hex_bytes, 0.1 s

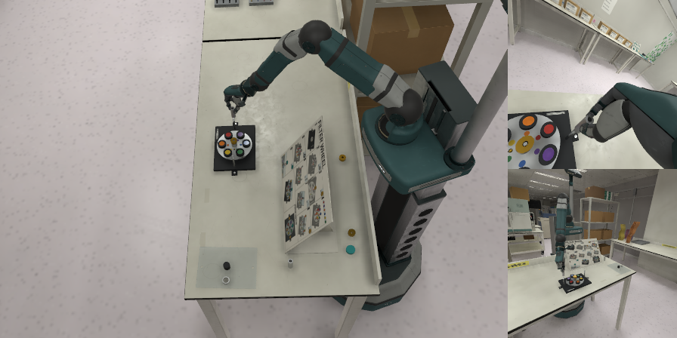R -171 1521 1212, -11 99 -12, -75 0 66, 5, tips 16 32 124, 16 58 126, 6 45 62. Base. Camera 2565, -5 85 52, 100 6 0

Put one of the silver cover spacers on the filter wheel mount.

8067FE823800800800FFF800800800800800800800800800800800800
